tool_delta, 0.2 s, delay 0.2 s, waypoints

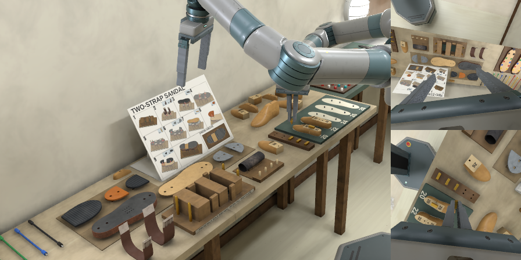R 330 925 1845, -1 100 0, -94 -1 35, 9. L -50 511 1361, -18 98 9, -44 0 -90, 128. Base. Camera 1001, -4 46 89, 100 8 0

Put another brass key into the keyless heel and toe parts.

R403407500501501383492 L500500500499502500500 B500500500
